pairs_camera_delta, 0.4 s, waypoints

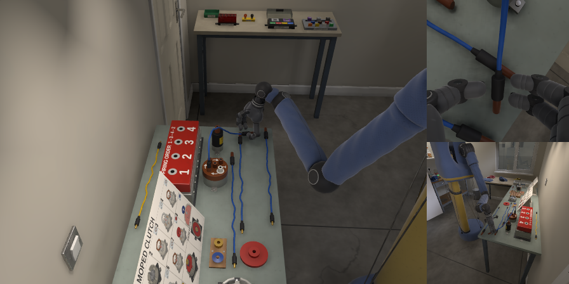R 159 -47 1794, -24 69 68, -46 -70 55, 32, tips 0 -28 159, 15 26 160, -15 26 160. Base. Camera 1193, -1 -75 -66

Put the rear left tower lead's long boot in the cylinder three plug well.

position x=-3 y=+10 z=+10 rotation rx=+0.2 ry=+0.0 rz=+0.1 thumb thumb_x=+0 thumb_y=+0 thumb_z=+0 index index_x=+0 index_y=+0 index_z=+0 middle middle_x=+0 middle_y=+0 middle_z=+0 | base forward=+0 left=+0 turn_left=+0.0
